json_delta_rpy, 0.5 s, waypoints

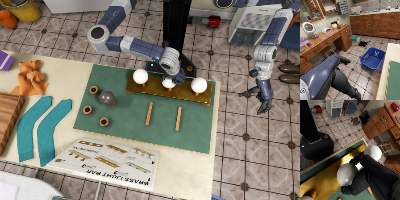R 416 8 995, 14 -40 -91, -30 85 -42, 73, tips 16 5 125, 25 93 126, 6 93 125, -10 40 60, -21 40 54. L 504 396 1017, 31 -29 -91, -67 -74 0, 96, tips 15 11 124, 24 -102 126, 6 -104 125, -10 -40 66, -21 -39 60. Base. Camera 841 16 1895, -32 -10 -94, -13 99 -6

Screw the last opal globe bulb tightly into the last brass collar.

{"right": {"position": {"x": 1.7, "y": 0.1, "z": -0.9}, "rotation": {"roll": 0.0, "pitch": 0.0, "yaw": -66.7}, "grip": 0.61, "thumb": {"thumb_x": 0.9, "thumb_y": 26.0, "thumb_z": -2.4}, "index": {"index_x": -1.3, "index_y": -12.9, "index_z": 0.9}, "middle": {"middle_x": 0.0, "middle_y": -14.2, "middle_z": -0.9}, "ring": {"ring_x": -1.0, "ring_y": 1.7, "ring_z": -3.3}, "little": {"little_x": 0.0, "little_y": 1.0, "little_z": -2.0}}, "left": {"position": {"x": 0.4, "y": 0.2, "z": -0.5}, "thumb": {"thumb_x": 0.1, "thumb_y": 0.0, "thumb_z": 0.1}, "index": {"index_x": 0.0, "index_y": -1.3, "index_z": -0.6}, "middle": {"middle_x": 0.0, "middle_y": -0.1, "middle_z": 0.0}, "ring": {"ring_x": 0.0, "ring_y": 0.1, "ring_z": 0.0}, "little": {"little_x": 0.6, "little_y": -0.1, "little_z": -0.7}}, "base": {"forward": 0.1, "left": -0.1, "turn_left": 0.0}}
